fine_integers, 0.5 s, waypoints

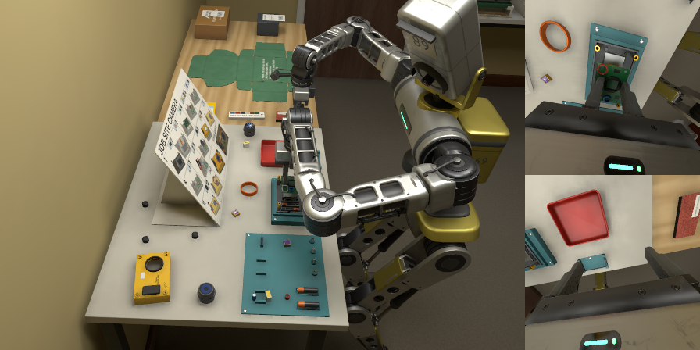R 363 -271 124, 1 0 -100, 1 -100 0, 110. L 382 3 85, 0 1 -100, -100 -1 0, 31. Base. Camera 476 947 942, 0 -75 -67, -100 -3 4
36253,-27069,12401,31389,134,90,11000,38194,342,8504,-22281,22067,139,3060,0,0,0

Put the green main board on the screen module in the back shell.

36247,-27040,12403,31394,135,86,11000,38134,-1583,7067,-22298,22096,44,109,8,-1,-3
